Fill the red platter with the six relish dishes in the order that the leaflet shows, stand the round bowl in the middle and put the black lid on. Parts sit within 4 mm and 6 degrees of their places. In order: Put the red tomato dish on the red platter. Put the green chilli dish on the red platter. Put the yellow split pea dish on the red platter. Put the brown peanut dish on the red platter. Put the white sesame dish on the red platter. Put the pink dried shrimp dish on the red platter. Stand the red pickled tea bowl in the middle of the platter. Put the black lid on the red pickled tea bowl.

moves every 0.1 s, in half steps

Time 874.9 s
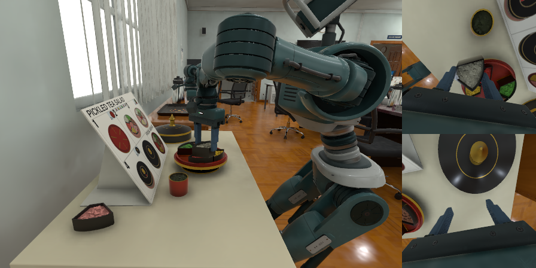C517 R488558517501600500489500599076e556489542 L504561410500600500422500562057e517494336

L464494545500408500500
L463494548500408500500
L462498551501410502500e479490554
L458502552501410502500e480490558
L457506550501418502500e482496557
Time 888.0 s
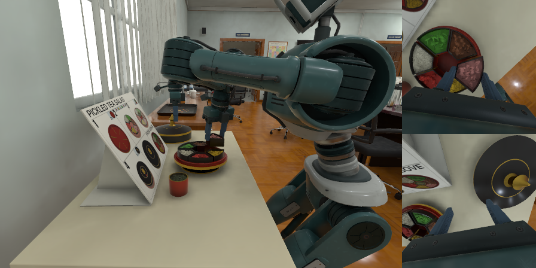C517 R470558495501600500489500599076e539489520 L514565446490598518586500551057e491498369

L497518497
L497532497
L499542498
L500538500
L500528500
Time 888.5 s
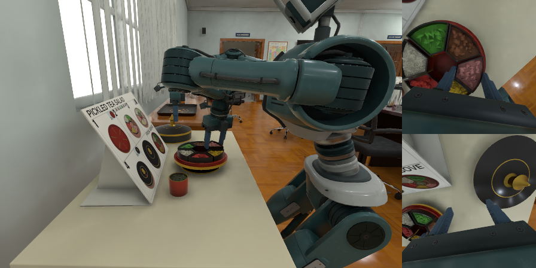C517 R471558495501600500489500599076e539489520 L513574446490598518586500551057e490502370

L500516500
L497510499
L498506501
hold
hold
L500500500500500500500
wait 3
L500500500500500500510
L500500500500500500507
hold
hold
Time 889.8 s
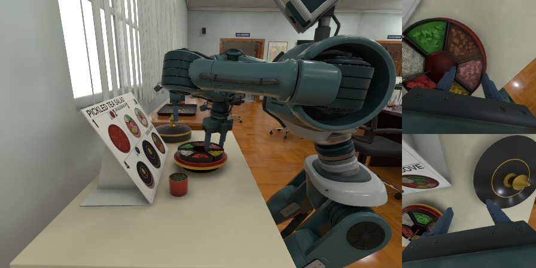C517 R471558495501600500489500599076e539489520 L513576446490598518586499551057e490503370

hold
hold
L500492500500500500512
L498474501501500502500
L492456486499496503500
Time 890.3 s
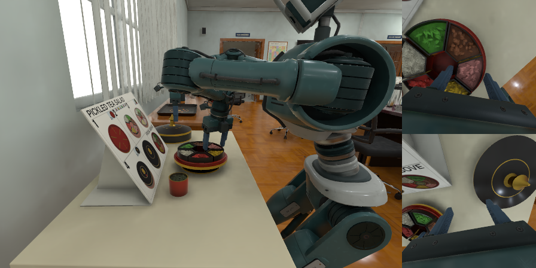C517 R470558495501600500489500599076e539489520 L513573446490598518586499551076e490502369

L475448454497488499500
L458454423494480496500
L448470401493470494500
L445484391490462493500
L444494387489458490500
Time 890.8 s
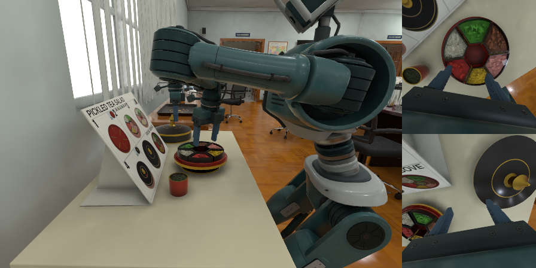C517 R471558495501600500489500599076e539489520 L503563426489599511573500568076e489496349

L444500387491456489500
L445506389491458489500
L446512393491462491500e524506410
L449518404494466492500e527506419
L460522422495474494500
